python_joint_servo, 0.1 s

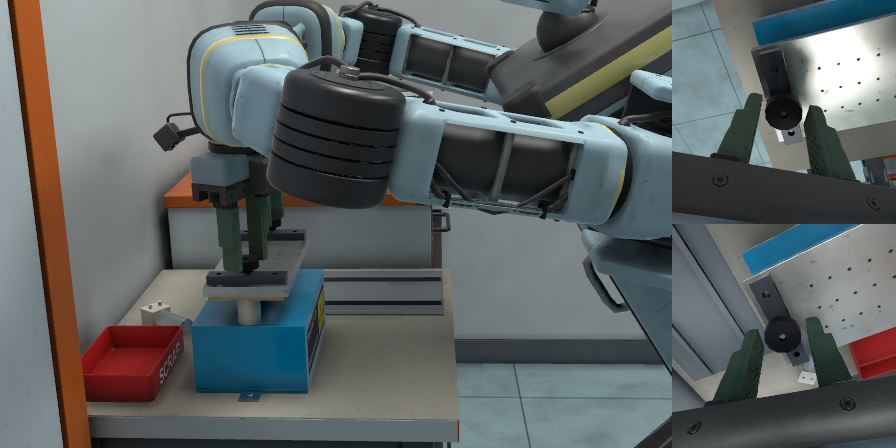R joints 136 19 -91 94 -76 92 -94, 500 -46 965, 1 0 -100, 19 98 0, 37. L joints 136 31 -92 101 104 -93 43, 500 121 963, 0 -1 -100, -44 -90 1, 37. Torso joints 340. Base. Camera 291 1144 1290, 10 -96 -27, -100 -9 -4
right.servo_j([2.378, 0.337, -1.596, 1.638, -1.332, 1.611, -1.645])
right.gripper.move(0.037)
left.servo_j([2.379, 0.546, -1.607, 1.756, 1.810, -1.622, 0.754])
left.gripper.move(0.037)
torso.move(0.340)
base.move(0.000, 0.000, 0.000)

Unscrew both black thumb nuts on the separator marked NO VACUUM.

right.servo_j([2.404, 0.334, -1.630, 1.636, -1.310, 1.588, -1.129])
left.servo_j([2.347, 0.545, -1.568, 1.756, 1.787, -1.649, 0.242])
